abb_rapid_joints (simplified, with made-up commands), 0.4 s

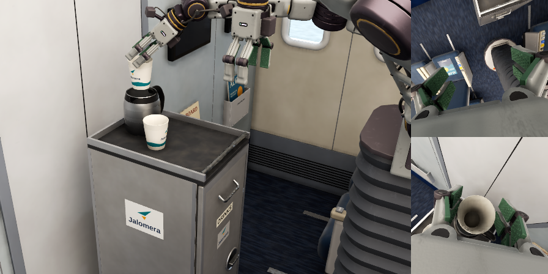R joints 101 0 -105 40 -88 45 -157, 877 63 1255, 67 29 -68, 38 -92 -1, 72. L joints -12 131 34 116 133 -87 42, 434 263 1347, 0 0 -100, 0 -100 0, 112. Torso joints 468. Camera 49 1181 1710, 41 -78 -47, -88 -48 3
T_ROB_R: MoveAbsJ [101.4,0.3,-104.7,40.1,-87.5,44.6,-157.3], v10, fine, tool0;
T_ROB_R: g_MoveTo 72.4;
T_ROB_L: MoveAbsJ [-11.8,130.9,34.4,115.8,133.4,-86.8,41.6], v10, fine, tool0;
T_ROB_L: g_MoveTo 112.0;
Set_torso [468.4];

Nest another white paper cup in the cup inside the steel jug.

T_ROB_R: MoveAbsJ [100.3,0.9,-105.7,41.5,-88.8,42.9,-155.8], v40, fine, tool0;
T_ROB_R: g_MoveTo 72.1;
T_ROB_L: MoveAbsJ [-11.9,131.0,34.4,115.7,133.4,-86.8,41.6], v10, fine, tool0;
